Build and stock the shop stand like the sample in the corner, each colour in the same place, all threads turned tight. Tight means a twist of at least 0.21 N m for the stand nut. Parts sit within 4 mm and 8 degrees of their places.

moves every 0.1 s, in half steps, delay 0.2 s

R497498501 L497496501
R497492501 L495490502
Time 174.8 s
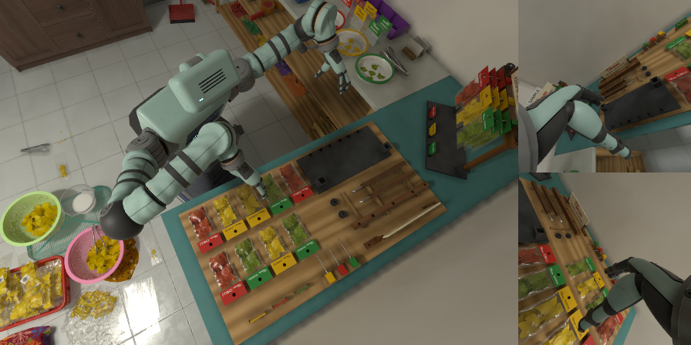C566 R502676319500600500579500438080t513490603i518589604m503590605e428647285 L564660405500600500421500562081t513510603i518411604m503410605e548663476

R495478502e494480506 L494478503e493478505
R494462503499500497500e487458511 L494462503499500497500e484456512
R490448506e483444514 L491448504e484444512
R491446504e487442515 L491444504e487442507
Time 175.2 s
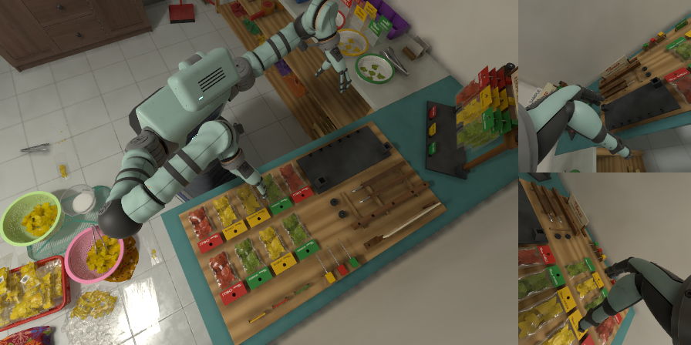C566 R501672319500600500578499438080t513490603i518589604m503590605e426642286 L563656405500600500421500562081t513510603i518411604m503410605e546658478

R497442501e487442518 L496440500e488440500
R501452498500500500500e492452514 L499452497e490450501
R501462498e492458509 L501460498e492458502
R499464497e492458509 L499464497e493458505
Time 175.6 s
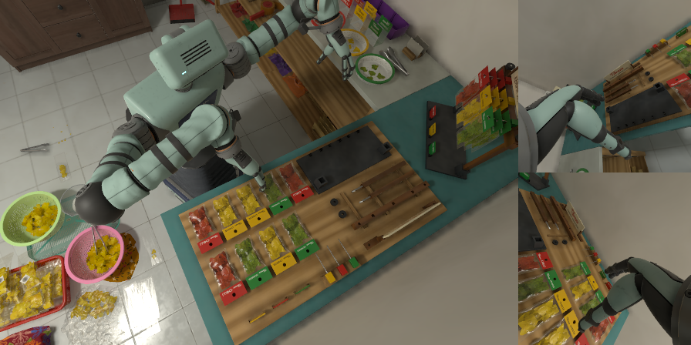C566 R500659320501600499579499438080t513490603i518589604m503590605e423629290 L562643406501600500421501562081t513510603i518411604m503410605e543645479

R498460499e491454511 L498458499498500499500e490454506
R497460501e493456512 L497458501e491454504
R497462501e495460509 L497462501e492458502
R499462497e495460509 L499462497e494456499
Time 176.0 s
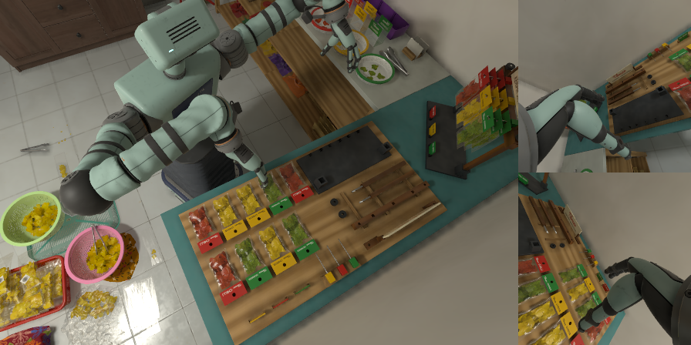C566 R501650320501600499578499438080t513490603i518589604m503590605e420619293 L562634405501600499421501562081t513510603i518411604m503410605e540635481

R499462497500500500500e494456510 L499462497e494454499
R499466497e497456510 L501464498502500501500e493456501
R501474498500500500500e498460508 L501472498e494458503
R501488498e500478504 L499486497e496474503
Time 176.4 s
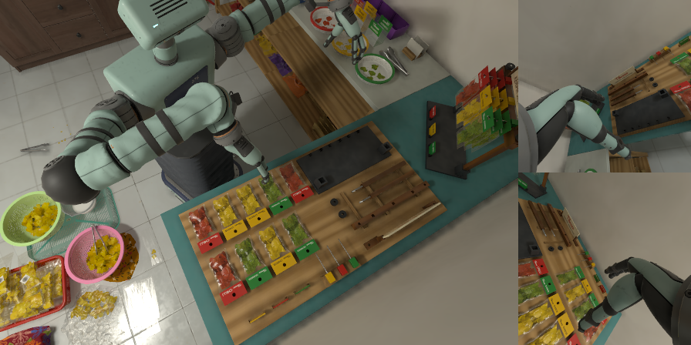C566 R501643319500600499578499438080t513490603i518589604m503590605e419609295 L563627405500600500421500562081t513510603i518411604m503410605e538625481

R498496499502500501500 L499498497
R499500497
hold
R497494501
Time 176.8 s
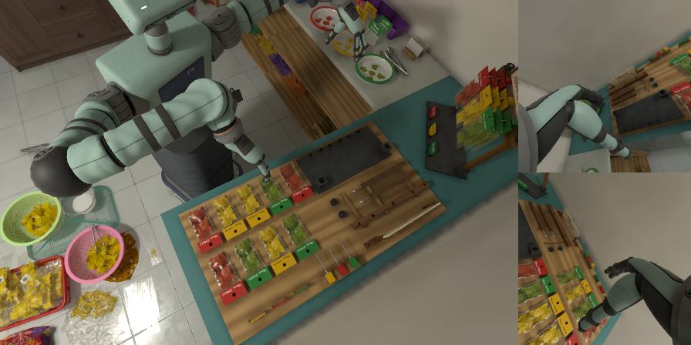C566 R502643319499600500578501438080t513490603i518589604m503590605e419606296 L564627404500600500421500562081t513510603i518411604m503410605e538622482

hold
R491500504500506500500 L494492494502504501500t500495501i500505501m500506500
R486512504499514502500 L496490479508510502500t500489501i500511501m500511500
R484526505500524504500 L499494461514518503500t500489501i500512501m500512500
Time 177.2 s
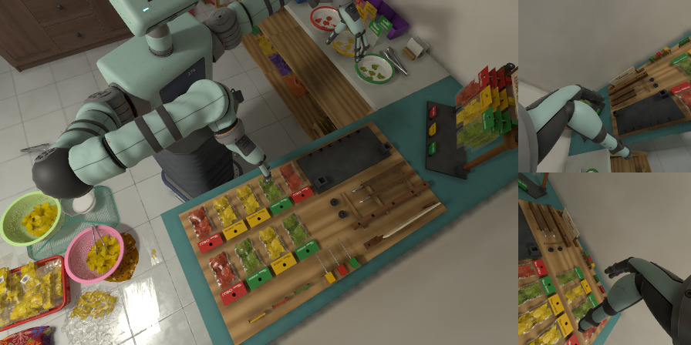C566 R501644319499600500576501435080t513490603i518589604m503590605e419606296 L563626403499600502423498564081t513508604i518414605m503413605e538621481

R478536506502532505500 L502496444518524505500t500491500i500508500m500507500
R475540507502536505500 L505504441518528505500t500495500i500502500m500501500
R473540508500536504500 L508514445512532502500t500499500i500501500m500502500
R471540511500536504500 L514528455505534503500t500499500m500501500
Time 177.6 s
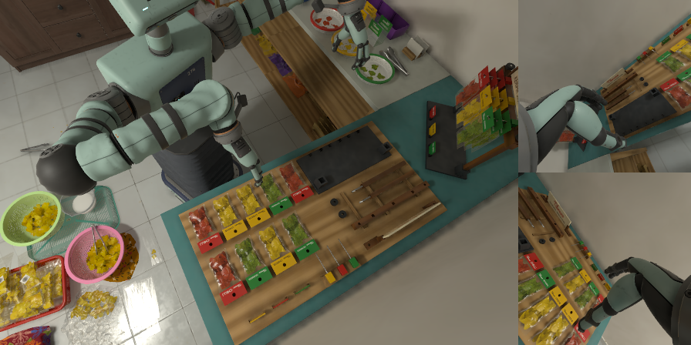C566 R497651320496600501561503421080t513490603i518589604m503590605e422605297 L565627393497599513434488574062t513497605i518424606m504422605e543620467

R470542513500538504500 L519546470499534502500t500494500i500504500m500503500
R472542514502538505500 L524564486493534501500t500498500i500501500
R473544512502536505500 L529580502488530500500t500498500i500501500
R471544511500536504500 L528588520484524500500t500493500i500504500m500504500
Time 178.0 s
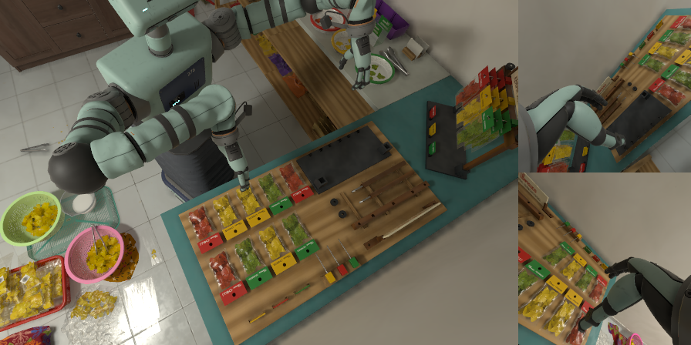C566 R491661323493600503536505407080t513490603i518589604m503590605e426606298 L569637386499599515456486589056t513494605i518426606m504424605e547629462

R469544510499536506500 L522588535484520500500t500499500i500501500m500501500
R468542512501536507500 L516586546487512499500t500494500i500504500m500502500
R468542512502538505500 L512584552488506500500t500504500i500499500e478554572
R466544511502538505500 L506582558490504501500
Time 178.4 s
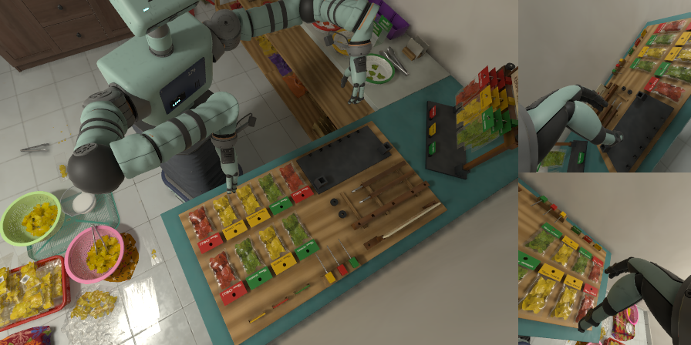C566 R484673325490599506505506400080t513490603i518589604m503590605e432609299 L575660394500600502470498595050t513490605i518429606m504427605e546643476

R466544511500536504500 L502580563493500501500
R466544511500536504500 L500578566496496500500
R466542511502538505500 L497576567500494500500
R466542511502538505500 L496574569502492501500
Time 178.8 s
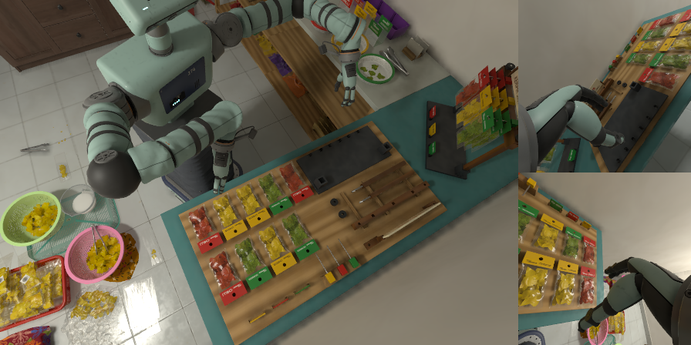C566 R477683328489599509476506403080t513490603i518589604m503590605e437615298 L577678408501600497470503595054t513494605i518427606m504427605e537649493

R467542509500536504500e516550488 L493572570503490502500
R466540511500536504500e512554486 L493562562504492500500
R465540510502536505500 L494546547504494500500
R465538510502536505500 L495526529503494502500
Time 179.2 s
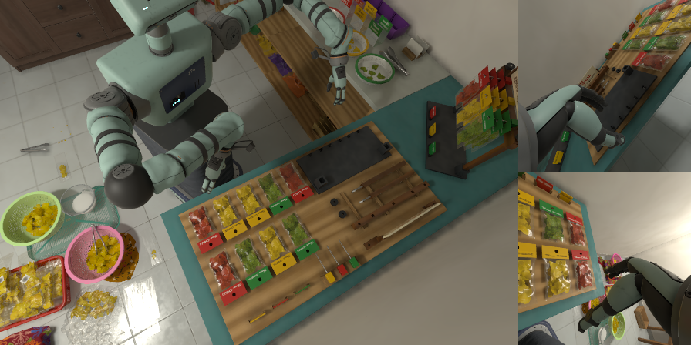C566 R471692330489599512452505412080t513490603i518589604m503590605e440626295 L576692420501600498464502593055t513494605i518427606m504427605e528643503

R465538510501538507500 L495508513
R465538510501538507500
R465538510500536504500
R463536509500536504500
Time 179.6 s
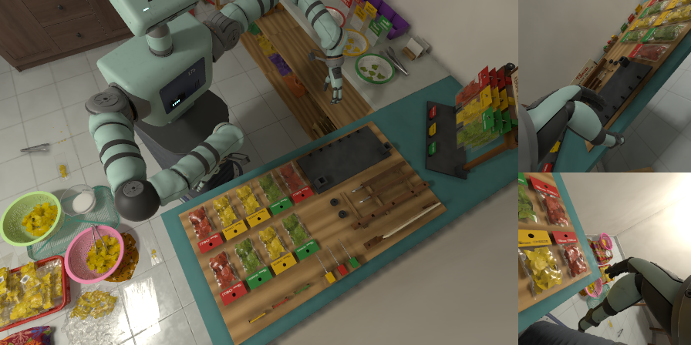C566 R464701333488598516429502430080t513490603i518589604m503590605e440638292 L576696424500600500462500593055t513494605i518427606m504427605e526641505

R463534509502536505500
R463534509501536507500
R463534509501538507500e469564490
R464532507501538507500e461562487
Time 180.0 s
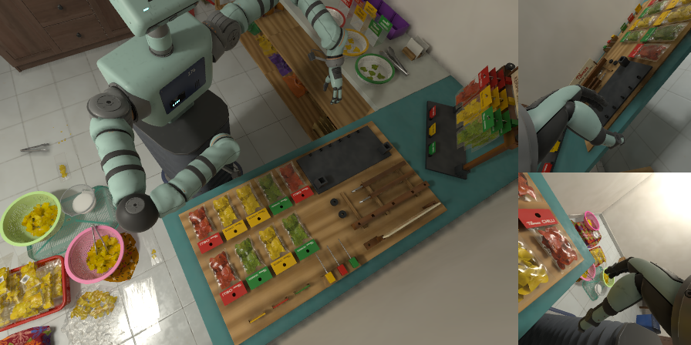C566 R456710335488598519412499452080t513490603i518589604m503590605e435650288 L576696424500600500462500593055t513494605i518427606m504427605e526641505

R462532506500536504500e456556489
R460532505500536504500
R461530504501536507500
R460532505501536507500
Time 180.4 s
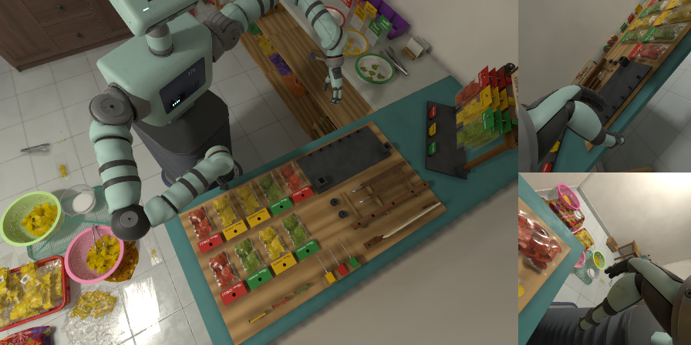C566 R448717337490597522402495479080t513490603i518589604m503590605e424663286 L576696424500600500462500593055t513494605i518427606m504427605e526641505

R460530503499538506500
R458530502499536506500
R456530501500536504500
R457530499498536503500
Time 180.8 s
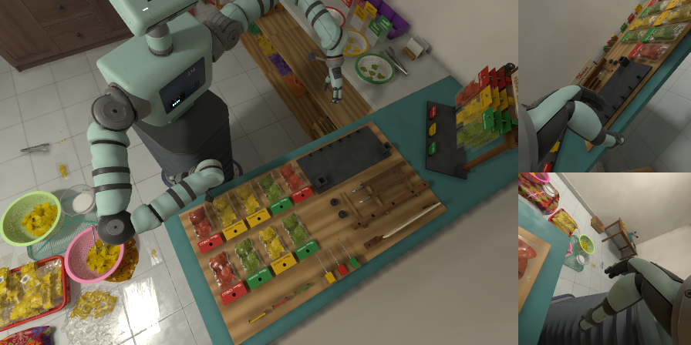C566 R440725337491597524401489507080t513490603i518589604m503590605e411672285 L576696424500600500462500593055t513494605i518427606m504427605e526641505

R456530496497536505500
R455528498499538506500
R454528497499538506500
R453528494498536503500
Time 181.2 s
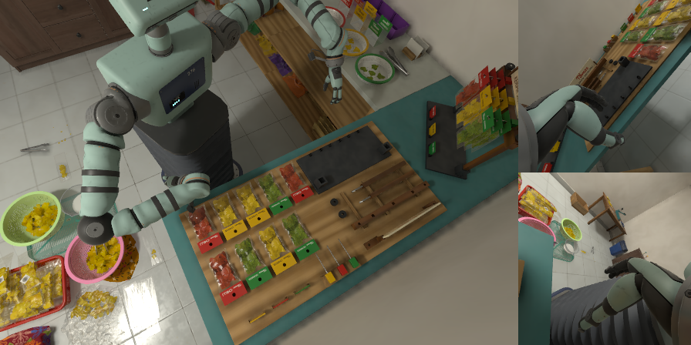C566 R429733337495597525409485539080t513490603i518589604m503590605e395677286 L576696424500600500462500593055t513494605i518427606m504427605e526641505

R453526494496536503500
R451526493495536504500e425496520
R449526492495536504500
R449526492494536503500
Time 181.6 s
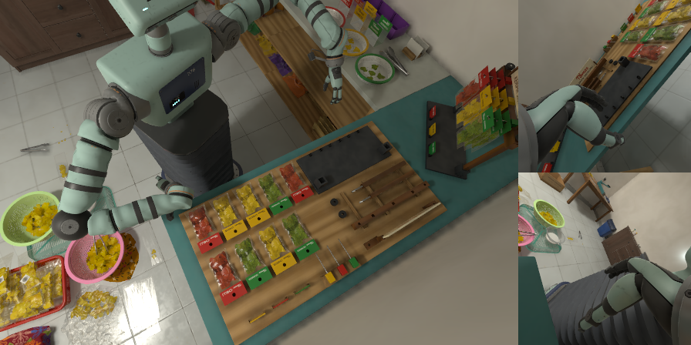C566 R419739335499597523424484563080t513490603i518589604m503590605e378676289 L576696424500600500462500593055t513494605i518427606m504427605e526641505

R448524494494536503500 L497498501
R447522493494536503500
R447522493494536503500
R446522495493538505500
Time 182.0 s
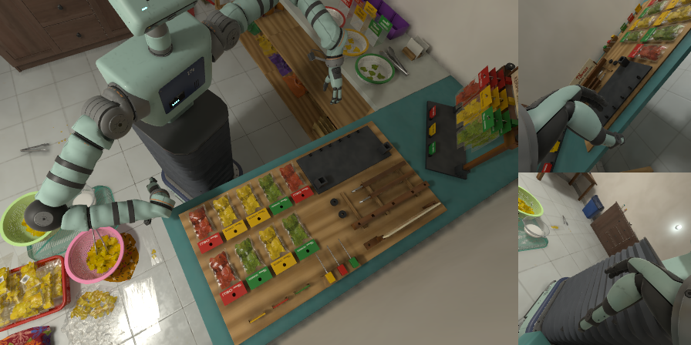C566 R409744334502598519442486580080t513490603i518589604m503590605e363670294 L576696424500600500462500593055t513494605i518427606m504427605e526642505

R445522496493536505500
R445522496494536503500
R445522496491536504500
R445522496491536504500
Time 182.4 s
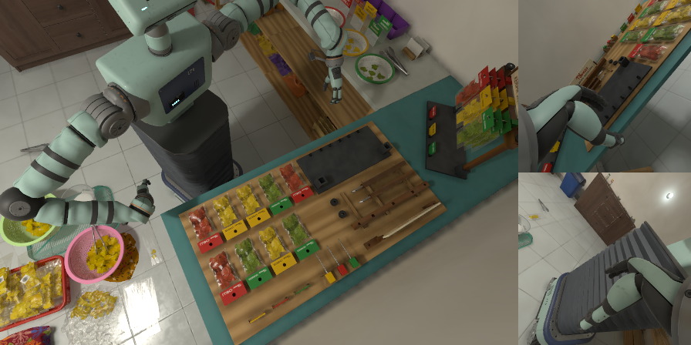C566 R398750332504599513467488594080t513490603i518589604m503590605e353661298 L575696424500600500462500593055t513494605i518427606m504427605e526642505

R446522497491536504500
R446522497491534504500
R447520500491534504500
R454516500491530504500
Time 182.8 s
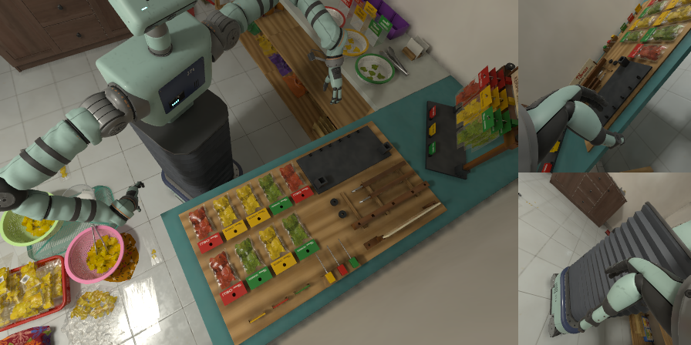C566 R386755331503600506495494600080t513490603i518589604m503590605e348653302 L575696424500600500462500593055t513494605i518427606m504427605e526642505

R464512498491524504500
R478506499494514503500
R491500500497506501500
hold
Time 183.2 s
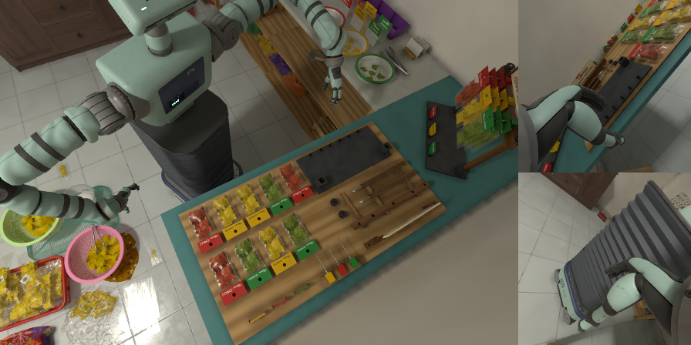C566 R378759331500600499513501599080t513490603i518589604m503590605e346650304 L575696424500600500462500592055t513494605i518427606m504427605e526642505

hold
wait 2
L498496503
R498496503 L497494505
hold
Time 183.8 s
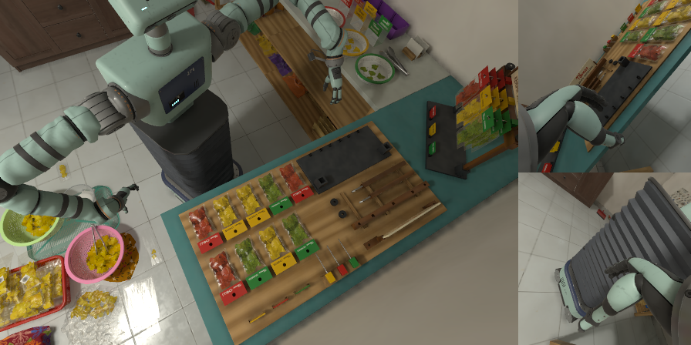C566 R378759331501600499514501599080t513490603i518589604m503590605e346649304 L575696424500600500462500593055t513494605i518427606m504427605e526641505

hold
hold
B501501497
B502503490
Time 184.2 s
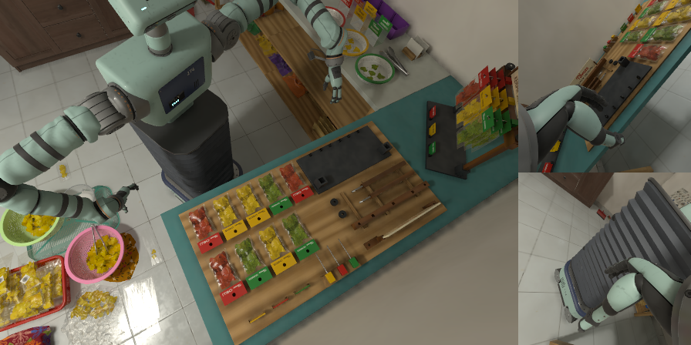C566 R378758331501600499514501599080t513490603i518589604m503590605e346649304 L575695424500600500462500592055t513494605i518427606m504427605e526641505

B504507479
B507511468
B510514457
B512516448
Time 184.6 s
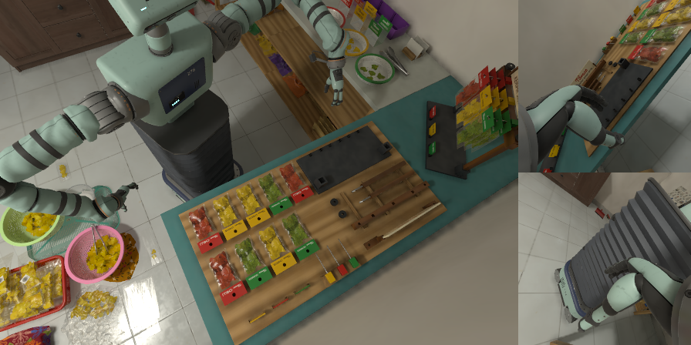C566 R376759334501600499518501598080t513490603i518589604m503590605e343649310 L577695418500600500466500594055t513494605i518427606m504427605e535641500

B514519441
B515521434
B516522428
B517523425
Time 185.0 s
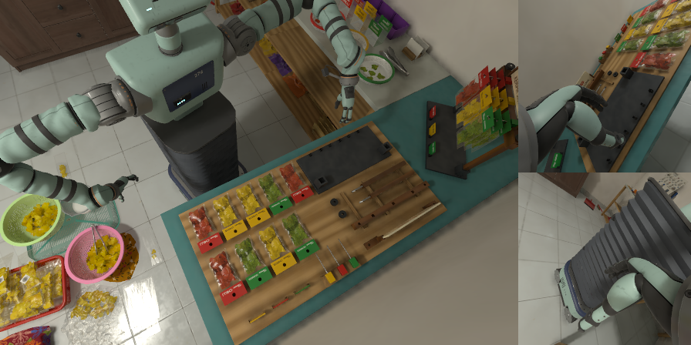C566 R373758345500600499534501594080t513490603i518589604m503590605e335649328 L585695395500600500482500598055t513494605i518427606m504427605e558641481

B518524423
B519524423
B518524425
B517523428
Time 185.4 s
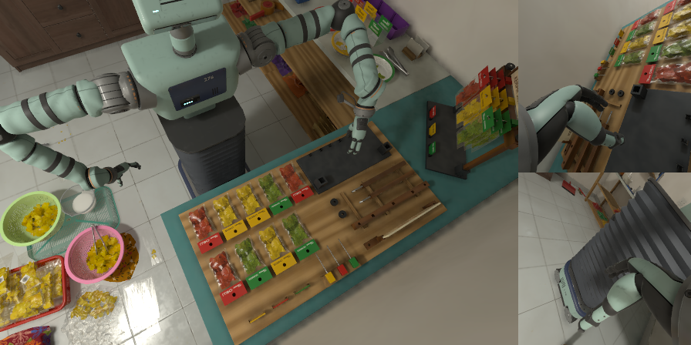C566 R370758362500600499555501583080t513490603i518589604m503590605e330649354 L589695361500600500506500600055t513494605i518427606m504427605e582641450

B516521432
B514519438
B512517446
B510514455
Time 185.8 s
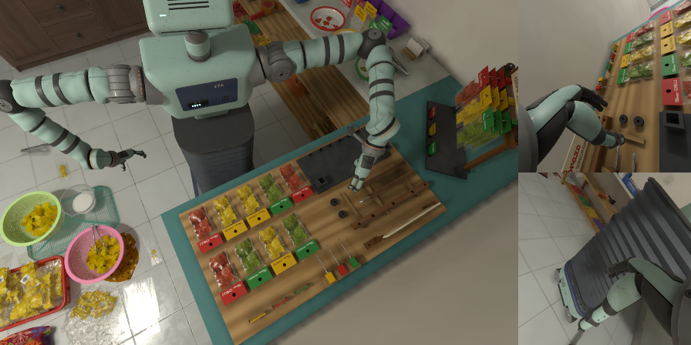C566 R373758379500600499574501568080t513490603i518589604m503590605e331649378 L585696325500600500529500596055t513494605i518427606m504427605e598641419

B508511465
B505508475
B503505486
hold
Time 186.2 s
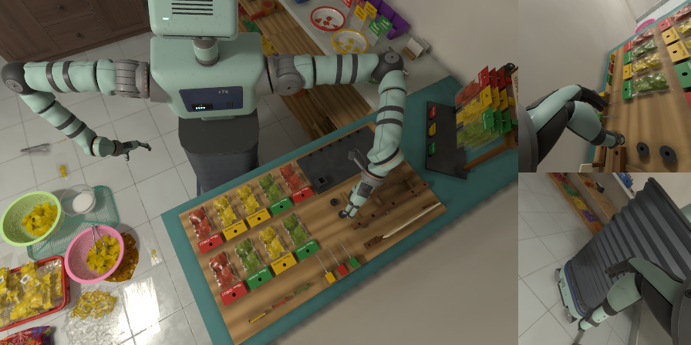C566 R375758386500600499580501560080t513490603i518589604m503590605e333649390 L580696310500600500539500592055t513494605i518427606m504427605e603641401

hold
hold
hold
hold
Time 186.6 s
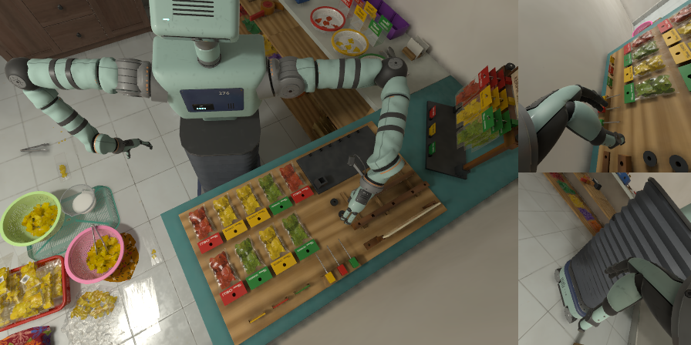C566 R375758387500600499581501558080t513490603i518589604m503590605e334649391 L579695308500600500541500591055t513494605i518427606m504427605e603641400

L520516505494500499500t500498500i500501500m500502500
L539534508489500496500t500493500i500507500m500508500
L555546520484498491500t500489500i500511500m500511500e504528539
L567554531480496487500t500498500i500501500m500501500
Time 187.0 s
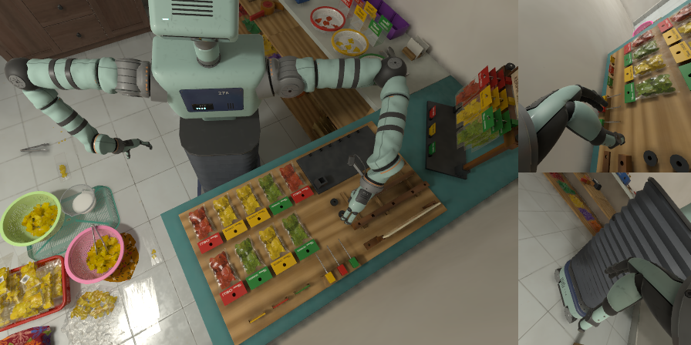C566 R375758387500600499581501558080t513490603i518589604m503590605e334649391 L582698309501600497541502591053t513494605i518428606m504428605e604642402

L571554545480492482500t500493499i500503499m500502499
L571548553481488480500t500498500i500504500m500503500
L569540561484484480500t500496500i500505500
L566536567485482478500t500498500i500502500m500501500
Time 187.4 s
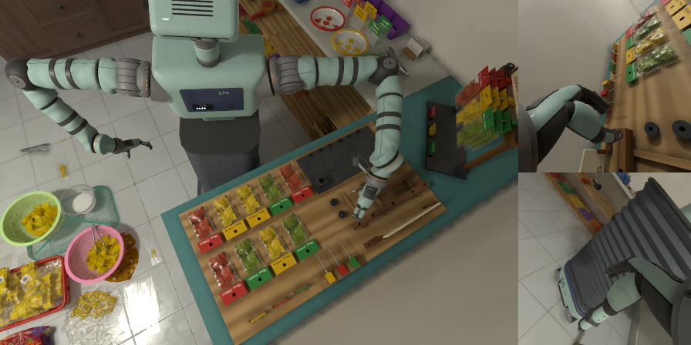C566 R375758387500600499581501558080t513490603i518589604m503590605e334649391 L597710316512598483537511592039t513486604i518434605m504434605e603653416

L560534568488478477500t500492499i500505499m500502499
L556532568490474476500t500499500i500501500m500501500e465568574
L550526562492474477500e457580568
L545522555497472477500
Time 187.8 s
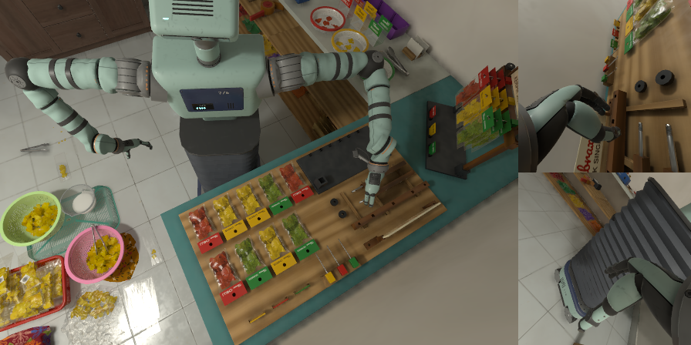C566 R375758387500600499581501558080t513490603i518589604m503590605e334649391 L613719332533591477523516596028t513480604i518440605m504438605e598664434

L538518547500470479500i500499500
L533514539501468482500
L529508534504468484500
L526504531506468485500
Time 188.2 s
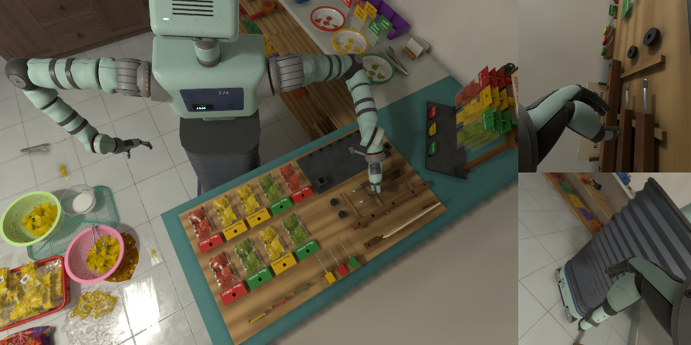C566 R375758387500600499581501558080t513490603i518589604m503590605e334649391 L622723342549586483507516599031t513483605i518439605m504439605e588681443

L524500527508468486500
L523496524510468490500
L522492522511468492500
L521488521511468492500
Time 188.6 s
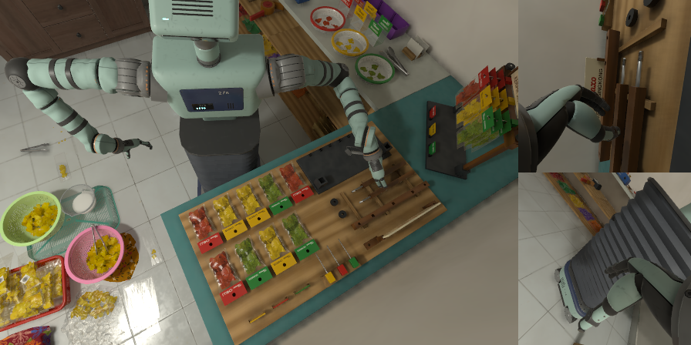C566 R375758387500600499581501558080t513490603i518589604m503590605e334649391 L628724349560580501484511598032t513483605i518438605m504439605e582691442

L521484521513468493500
L519484520514468496500
L516484516511474497500
L510486510508482498500
